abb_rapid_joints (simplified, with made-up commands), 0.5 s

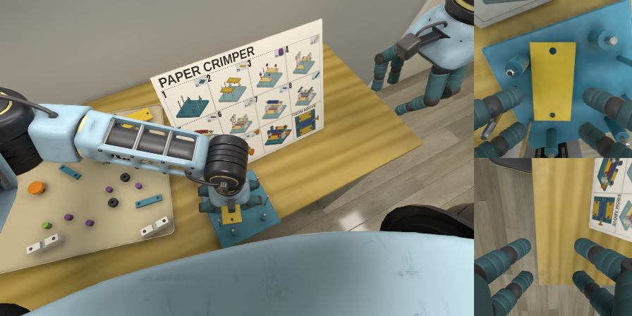R joints 101 91 -76 130 106 -109 28, 323 -343 305, 0 0 -100, 97 24 0, 40, tips 19 -28 131, 19 28 131, -19 28 131, -19 -28 132. L joints 80 9 -108 115 -107 77 14, 270 -33 55, -1 0 -100, -9 -100 0, 47, tips 19 32 115, 19 -31 116, -19 -32 116, -19 32 116. Torso joints 762. Base. Head -13 63. Camera 114 -16 602, 44 -10 -89, -22 -98 0
T_ROB_R: MoveAbsJ [100.6,91.2,-75.8,130.5,106.3,-108.9,28.0], v10, fine, tool0;
T_ROB_R: g_MoveTo 39.7;
T_ROB_R: Set_thumb [18.6,-28.2,131.1];
T_ROB_R: Set_index [18.6,27.8,131.1];
T_ROB_R: Set_middle [-18.6,27.8,131.4];
T_ROB_R: Set_ring [-18.6,-28.4,131.6];
T_ROB_L: MoveAbsJ [79.7,9.5,-107.8,114.6,-107.4,77.0,13.7], v10, fine, tool0;
T_ROB_L: g_MoveTo 47.2;
T_ROB_L: Set_thumb [18.6,31.9,115.5];
T_ROB_L: Set_index [18.6,-31.5,115.5];
T_ROB_L: Set_middle [-18.6,-31.9,115.9];
T_ROB_L: Set_ring [-18.6,31.5,115.8];
Set_torso [762.0];
Set_base [0.0,0.0,0.0];
Set_head [-12.6,63.1];

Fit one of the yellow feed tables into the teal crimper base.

T_ROB_R: g_MoveTo 39.6;
T_ROB_R: Set_index [18.6,27.9,131.0];
T_ROB_R: Set_middle [-18.6,27.9,131.3];
T_ROB_R: Set_ring [-18.6,-28.5,131.6];
T_ROB_L: MoveAbsJ [75.7,8.4,-112.2,110.3,-112.4,73.2,13.0], v80, fine, tool0;
T_ROB_L: g_MoveTo 47.0;
T_ROB_L: Set_thumb [18.6,32.0,115.5];
T_ROB_L: Set_index [18.6,-31.5,115.4];
T_ROB_L: Set_middle [-18.6,-31.8,116.0];
T_ROB_L: Set_ring [-18.6,31.6,116.1];
Set_base [0.1,-0.1,0.0];
